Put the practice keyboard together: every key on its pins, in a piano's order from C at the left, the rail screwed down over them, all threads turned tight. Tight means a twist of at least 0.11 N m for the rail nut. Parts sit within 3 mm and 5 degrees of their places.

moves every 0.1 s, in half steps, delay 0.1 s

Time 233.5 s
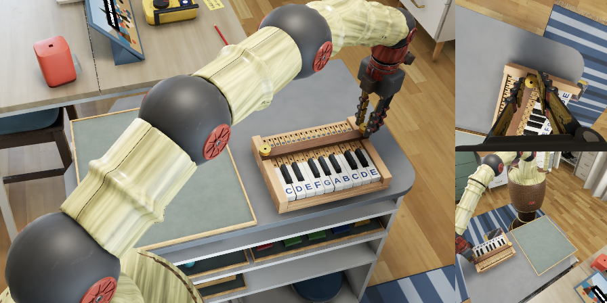C548 R589734482500600500560500420026e526622410

hold
R498508497500550500500
R498508497500600500500
R498508497498620501500
R498508497498620501500
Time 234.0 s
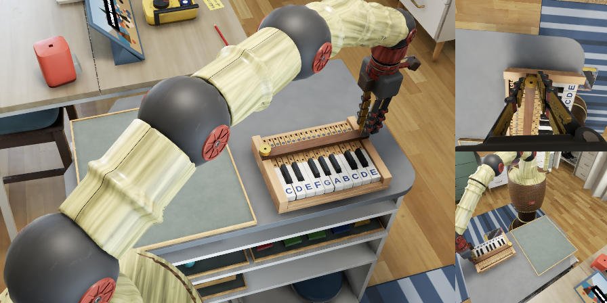C548 R589734482500600500518500402026e526622410

R498508497498622501500
R498508497499622498500
R498508497499622498500
R498508497498622501500
R499508498498620501500
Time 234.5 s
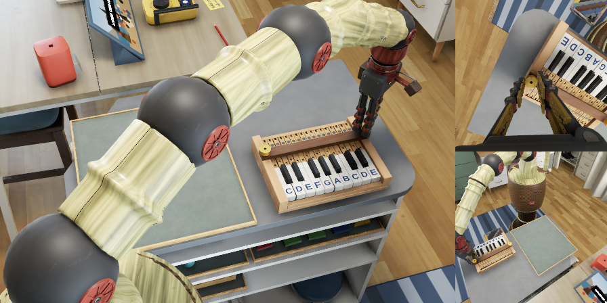C548 R589734482500600500419500441026e526622410

R499508498500620500500
R499506498500622500500
R500506497500622500500
R500506497500622500500
R500506497499622498500
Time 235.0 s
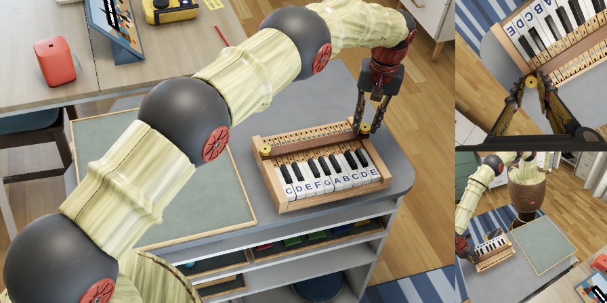C548 R589734482500600500412500547026e527622410

R500506497499622498500
R500506497500622500500
R500506497500620500500
R500506497500620500500
R500506497499622498500
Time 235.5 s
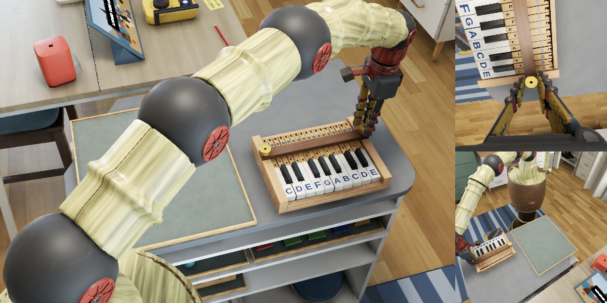C548 R589734482499600500515500599026e527622410

R500506497499622498500
R500506497499622498500
R500504497499622498500
R500504497497622500500
R500506497498622501510
